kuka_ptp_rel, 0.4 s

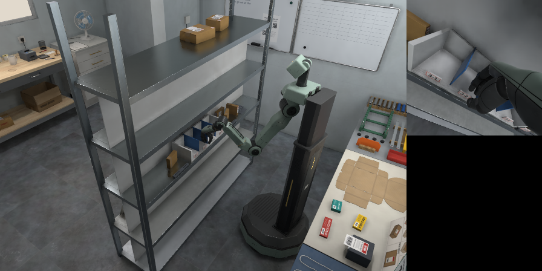R joints -46 24 116 -28 -108 23, 521 338 89, 3 -6 -100, 100 10 2, 17, tips 19 38 148, 30 74 150, 8 74 150, -14 49 79. Torso joints 577. Base. Camera -730 1636 1440, 57 -57 -58, -70 -71 1

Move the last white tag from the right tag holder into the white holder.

PTP_REL {A1 1.35, A2 -4.39, A3 8.79, A4 -0.05, A5 -2.49, A6 -3.32}
GRIP(17.1)
